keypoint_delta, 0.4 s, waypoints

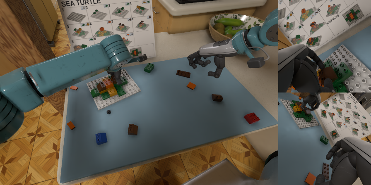R 224 336 354, 0 100 0, -75 0 66, 26, tips 16 18 106, 17 75 107, 7 44 74. L -100 407 389, 2 100 -2, 52 -2 -85, 16, tips 17 -25 107, 18 -67 108, 6 -45 63. Base. Head -24 52. Camera 471, 0 79 61, 100 0 0

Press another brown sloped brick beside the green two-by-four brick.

R500500500500500500500500500t500500500i500500500m500500500 L498504499491500513507499488t500492497i502510496m500500500 B500500500
